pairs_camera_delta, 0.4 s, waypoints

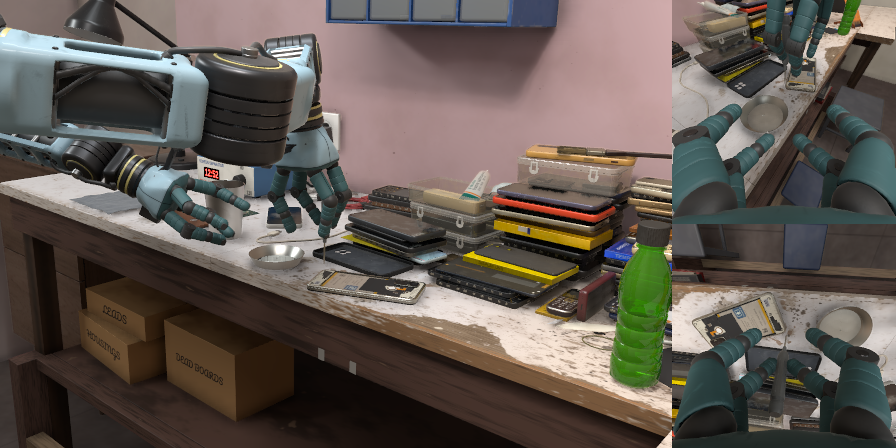R -29 -4 1021, 12 94 31, -78 -11 62, 44, tips 19 -30 131, 19 30 131, -19 10 129, -19 -14 131. L -160 0 1065, 89 46 -3, -17 27 -95, 87, tips 19 52 131, 19 -51 131, -19 -18 131, -19 18 131. Camera 1070, 1 -96 -27

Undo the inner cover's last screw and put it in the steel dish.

R: position x=-6 y=-3 z=+12 rotation rx=-0.4 ry=+38.0 rz=+10.5 grip=+1 index index_x=+0 index_y=+0 index_z=+0 middle middle_x=+0 middle_y=-15 middle_z=-7 ring ring_x=+0 ring_y=+18 ring_z=-8 | L: position x=+0 y=+0 z=+0 rotation rx=-0.4 ry=-0.4 rz=+0.2 grip=-1 thumb thumb_x=+0 thumb_y=+0 thumb_z=+0 index index_x=+0 index_y=+0 index_z=+0 middle middle_x=+0 middle_y=+0 middle_z=-1 ring ring_x=+0 ring_y=+0 ring_z=-1
